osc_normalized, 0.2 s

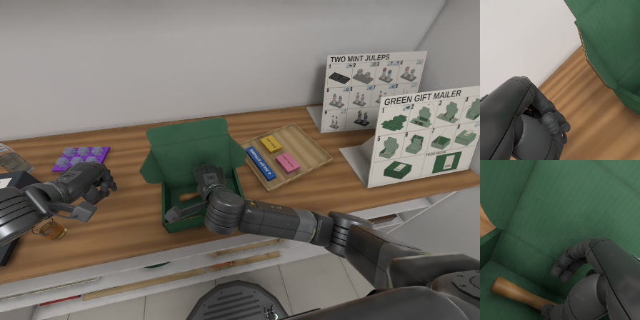R 433 28 865, 36 16 -92, 93 5 38, 36, tips 15 17 126, 24 68 125, 6 68 125, -10 40 66, -22 39 60. L 421 252 940, 25 -7 -96, -93 25 -26, 0, tips 21 -44 80, 18 -48 124, 6 -44 74, -10 -40 66, -22 -39 60. Base. Head -12 48. Camera 85 -14 1384, 63 -14 -77, -21 -98 1

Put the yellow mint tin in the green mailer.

[-0.032, -0.101, 0.157, -0.031, -0.012, 0.083, 0.41, -0.001, 0.026, -0.003, 0.000, 0.000, 0.000, 0.000, 0.000, 0.000, 0.000, 0.000, 0.000, 0.000, 0.000, 0.000, 0.001, 0.002, -0.001, 0.000, 0.000, 0.000, 1.00, 0.000, 0.000, 0.000, 0.000, 0.000, 0.000, 0.000, 0.000, 0.000, 0.000, 0.000, 0.000, 0.000, 0.000, 0.000, 0.000, 0.000, 0.000, 0.000, 0.000]
